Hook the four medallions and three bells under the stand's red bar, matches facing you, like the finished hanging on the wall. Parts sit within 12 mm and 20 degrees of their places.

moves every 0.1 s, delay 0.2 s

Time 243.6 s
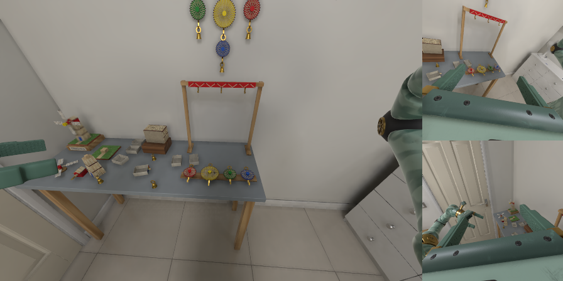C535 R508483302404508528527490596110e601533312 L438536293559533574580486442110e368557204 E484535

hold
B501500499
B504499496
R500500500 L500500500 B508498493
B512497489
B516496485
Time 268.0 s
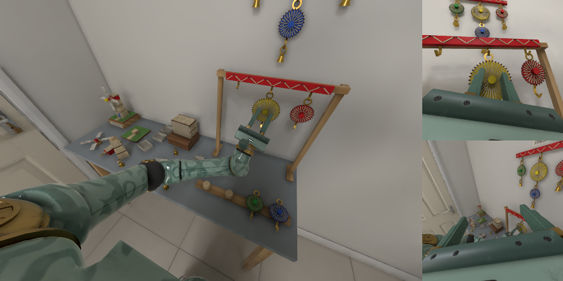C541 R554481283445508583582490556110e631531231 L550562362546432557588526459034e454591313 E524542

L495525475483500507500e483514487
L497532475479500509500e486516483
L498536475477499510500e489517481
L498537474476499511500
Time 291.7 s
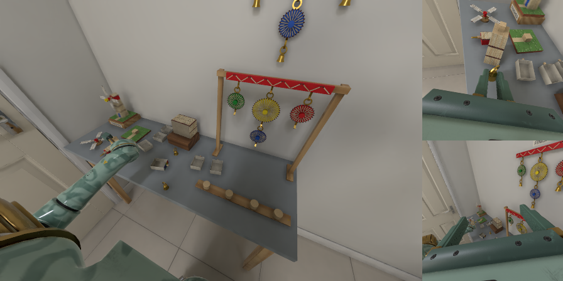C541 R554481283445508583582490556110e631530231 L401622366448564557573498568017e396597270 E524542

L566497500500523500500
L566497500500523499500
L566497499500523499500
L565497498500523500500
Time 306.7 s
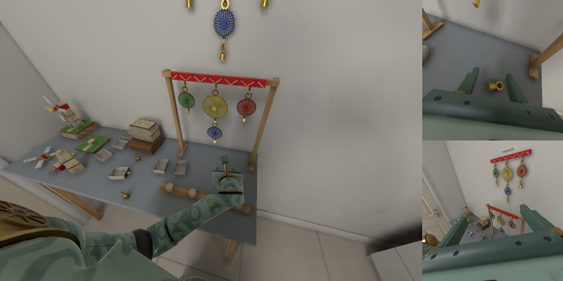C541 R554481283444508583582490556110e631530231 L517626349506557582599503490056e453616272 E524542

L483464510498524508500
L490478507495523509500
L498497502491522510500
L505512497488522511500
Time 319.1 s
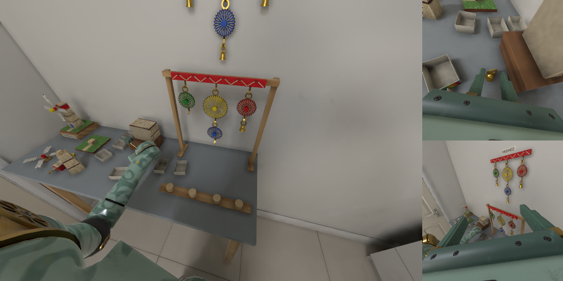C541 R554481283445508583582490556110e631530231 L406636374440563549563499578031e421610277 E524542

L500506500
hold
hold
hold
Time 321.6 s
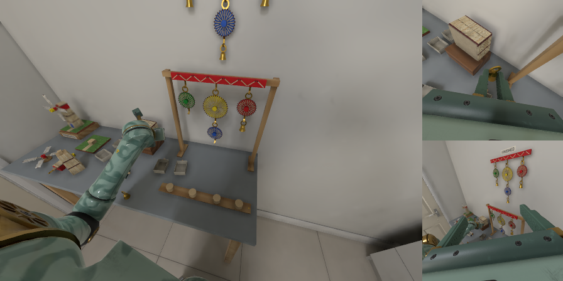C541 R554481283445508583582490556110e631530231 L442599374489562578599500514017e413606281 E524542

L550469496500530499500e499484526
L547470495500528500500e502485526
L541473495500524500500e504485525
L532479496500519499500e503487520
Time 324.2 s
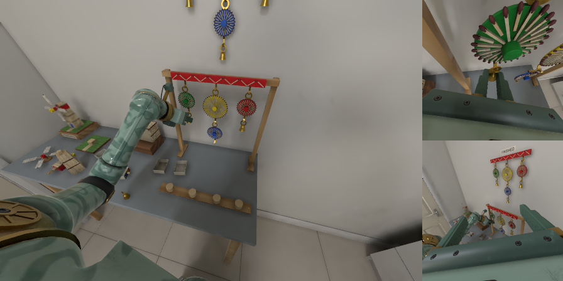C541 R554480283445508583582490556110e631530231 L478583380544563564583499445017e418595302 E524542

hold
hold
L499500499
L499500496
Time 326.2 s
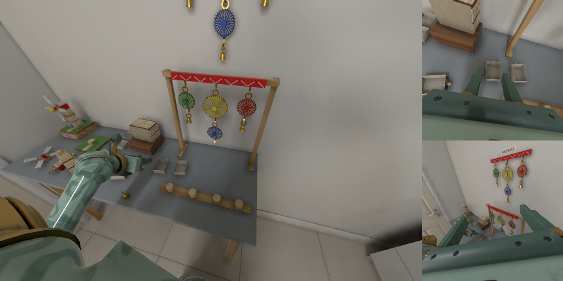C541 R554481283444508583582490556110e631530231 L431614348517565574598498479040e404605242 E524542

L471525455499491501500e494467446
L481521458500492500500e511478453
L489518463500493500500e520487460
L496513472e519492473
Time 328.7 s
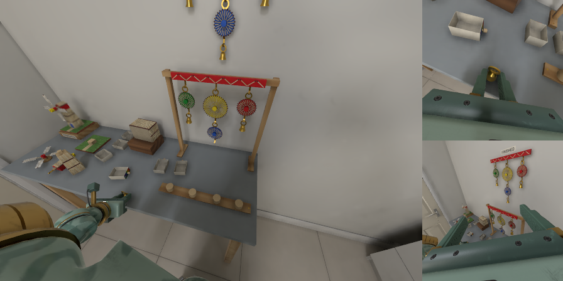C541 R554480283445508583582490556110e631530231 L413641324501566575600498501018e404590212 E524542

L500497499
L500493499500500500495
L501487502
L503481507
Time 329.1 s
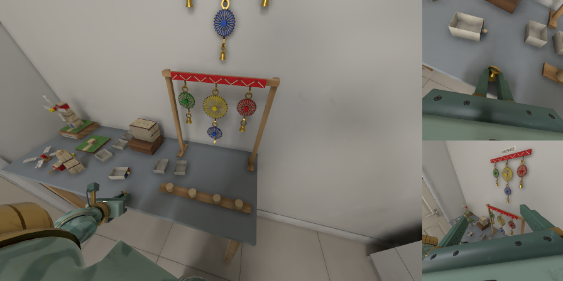C541 R554480283445508583582490556110e631530231 L413640324501566575600498501018e404590211 E524542

L508478515
L516478524e502519524
L528482532
L539486536500499501500
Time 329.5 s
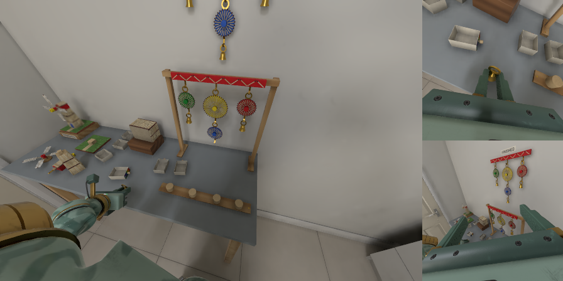C541 R554480283445508583582490556110e631530232 L415633328501566575600498500018e401590214 E524542

L547489534e528539547
L554490529e538536544
L558490521e545530537
L560490513e550525531
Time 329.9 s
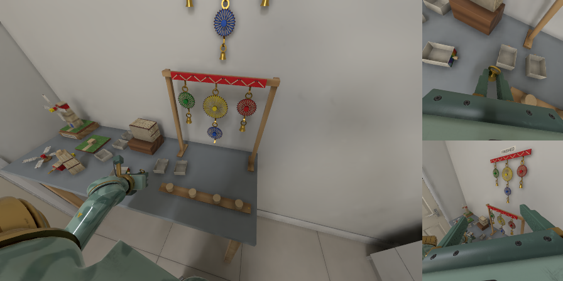C541 R554480283445509583582490556110e631530231 L430627341499566575600499502018e409605231 E524542

L562489508499500500500e553520526
L562488507e555514524
L561488509e555509524
L560489512500500500500
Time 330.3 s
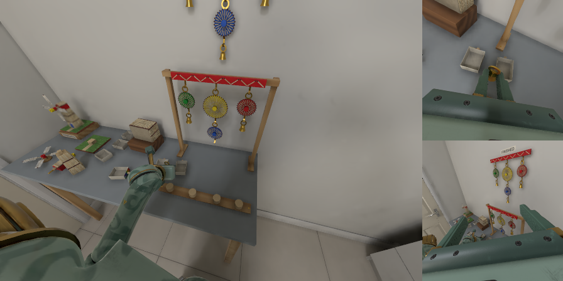C541 R554480283445509583582490556110e631530231 L455623348499566575600499502018e429616245 E524542

L559489517
L558488521500500500500
L555489522
L548490520500500500500e530490532
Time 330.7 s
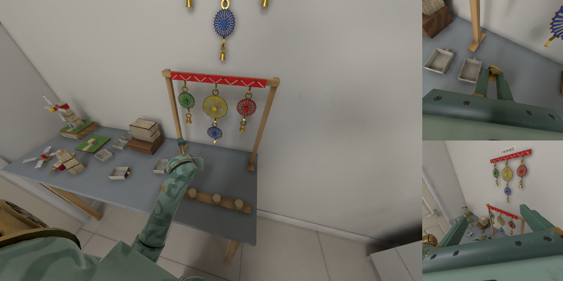C541 R554480283445508583582490556110e631530231 L483618354498567575600500503018e452619257 E524542

L537492515e519491527
L524495511
L513498505
L505499502
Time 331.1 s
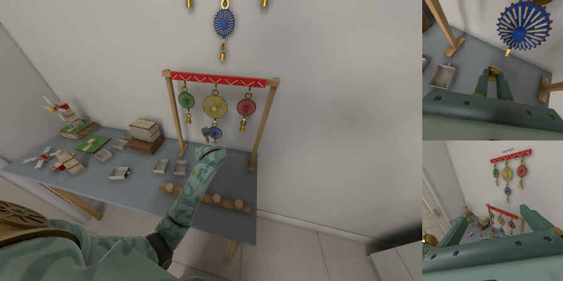C541 R554481283445508583582490556110e631530231 L502614362497567574600500503018e466615270 E524542

hold
L499500500500499500500
hold
hold
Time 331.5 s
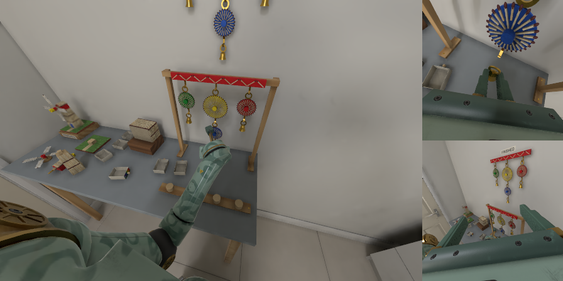C541 R554480283445508583582490556110e631530231 L504613364498567574600500503018e468614272 E524542

L500501505500500501500
L500503511
L501504516501499502500
L502503518
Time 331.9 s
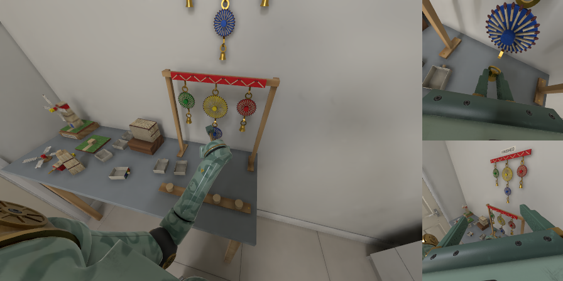C541 R554480283445508583582490556110e631530231 L504614365497567574600501504017e468613273 E524542

L503503516
L503503512
L501504508
L501505505
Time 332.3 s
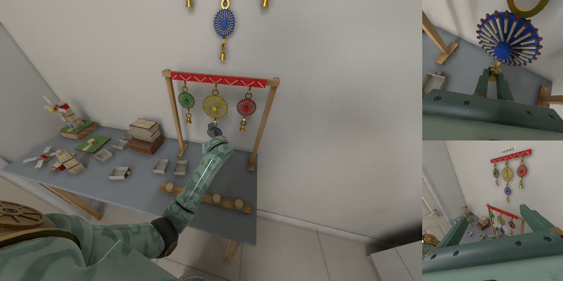C541 R554480283445508583582490556110e631530231 L505616372495566575600502505017e468612278 E524542

L501504502
L500502500
hold
hold
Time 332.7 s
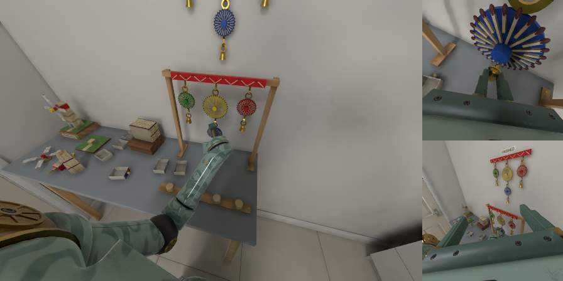C541 R554480283445508583582490556110e631530231 L506617374495566575600502505017e468611280 E524542

L500500500
hold
L500500500500500500540
L500499499500500500540
L500499499501500500535
hold
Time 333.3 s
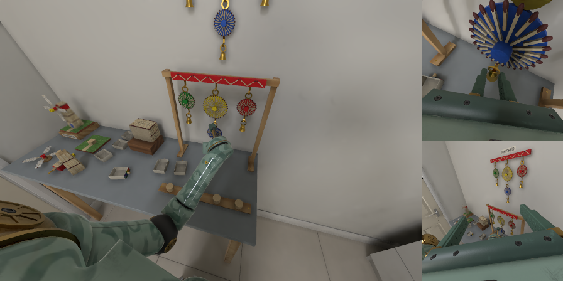C541 R554480283445508583582490556110e631530231 L506618374495566575600502505025e468611280 E524542

hold
L498500496
L497499491
L493496483
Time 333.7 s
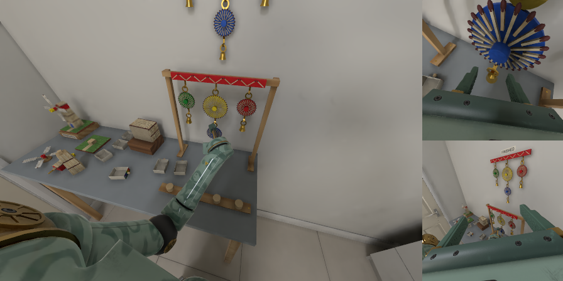C541 R554480283445508583582490556110e631530231 L506618374495566575600502505060e467611280 E524542

L487491476
L480484470
L473477467
L468471466e492506479
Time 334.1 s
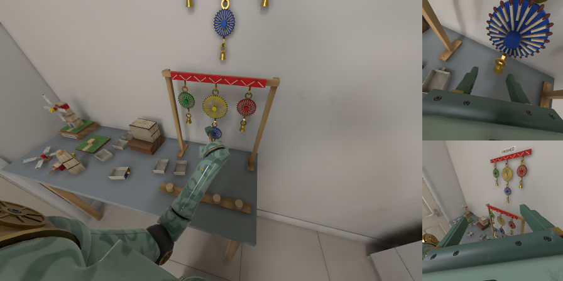C541 R554480283444508583582490556110e631530231 L502615366495566575600502504060e466613274 E524542

L465468467e493504484
L466470470499499501500e493503490
L471474475e496501494
L479480482e499500496
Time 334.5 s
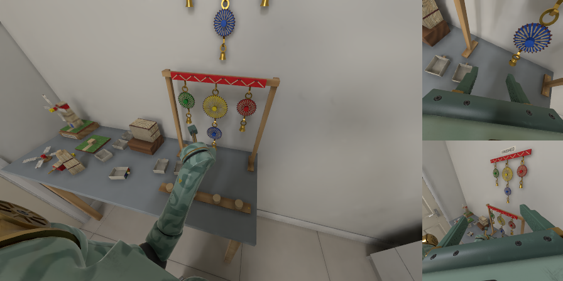C541 R554480283444508583582490556110e631530231 L489603351496565576600502504060e462616265 E524542

L487487488e499500499
L493494494
hold
hold
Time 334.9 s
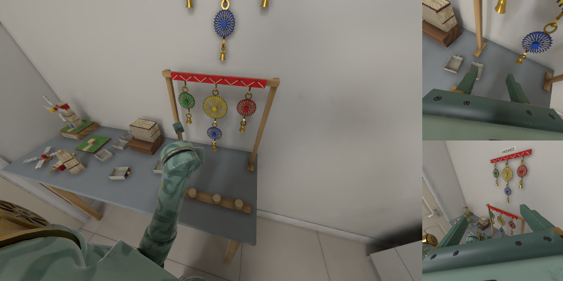C541 R554481283444508583582490556110e631531231 L481596344495566575600503505060e461617263 E524542

hold
hold
hold
hold
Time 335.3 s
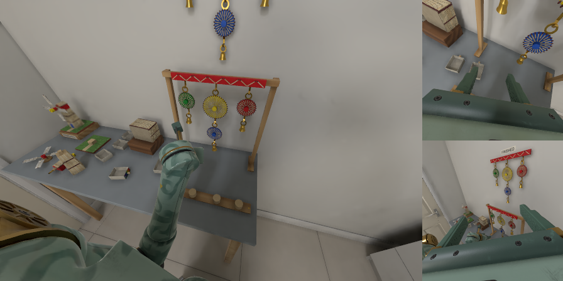C541 R554481283445508583582490556110e631531231 L481596344494566575600503505060e461617263 E524542

hold
hold
hold
hold
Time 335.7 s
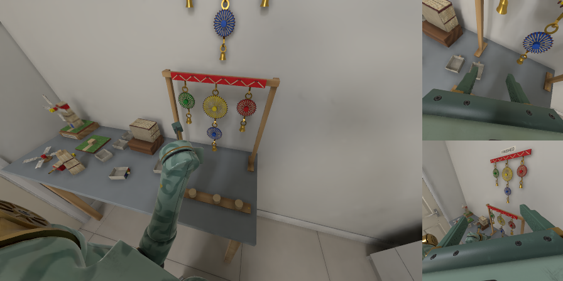C541 R554481283445508583582490556110e631531231 L481596344494566575600503505060e461617263 E524542

done
